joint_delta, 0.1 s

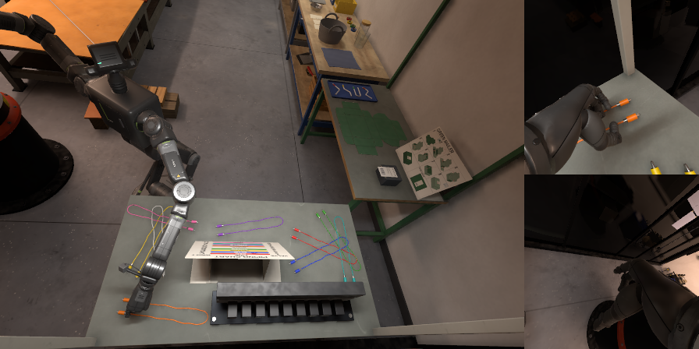R joints 20 114 24 108 113 -87 26, 317 -390 1326, 0 0 -100, 100 0 0, 72, tips 15 -12 123, 15 106 124, 6 43 74, -10 40 67, -22 39 60. L joints 57 61 -59 47 96 -41 6, 574 571 893, 15 -33 -93, -91 -42 0, 14, tips 17 -26 107, 17 -67 107, 6 -43 74, -10 -40 66, -21 -39 60. Torso joints 337. Base. Camera 493 937 2057, -55 -20 -81, -53 84 15

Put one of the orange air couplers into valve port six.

R500500500500500500500499t500500500i500500500m500500500r500500500l500500500 L497496496506493508512501t500500500i499500500m500500499l500500500 B500500500
